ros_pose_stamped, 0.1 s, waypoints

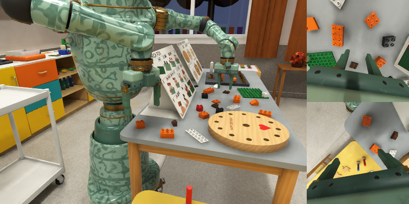R 446 -163 865, 0 0 -100, 0 100 0, 110. L 405 427 803, -2 7 -100, -94 -33 0, 47. Base. Camera 924 -548 1110, -70 63 -35, 67 74 -1
right_pose: {position: {x: 0.4459, y: -0.1633, z: 0.8653}, orientation: {x: 0.000, y: -1.000, z: 0.001, w: 0.000}}
right_gripper: {position: 0.1100}
left_pose: {position: {x: 0.4048, y: 0.4268, z: 0.8034}, orientation: {x: -0.815, y: 0.578, z: 0.027, w: 0.021}}
left_gripper: {position: 0.0474}
base: {forward: 0.0000, left: 0.0000, turn_left: 0.000}

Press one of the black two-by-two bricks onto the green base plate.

right_pose: {position: {x: 0.4459, y: -0.1626, z: 0.8656}, orientation: {x: 0.000, y: -1.000, z: 0.000, w: 0.000}}
left_pose: {position: {x: 0.3567, y: 0.3785, z: 0.8036}, orientation: {x: -0.875, y: 0.484, z: 0.010, w: 0.003}}
base: {forward: -0.0002, left: 0.0003, turn_left: 0.000}
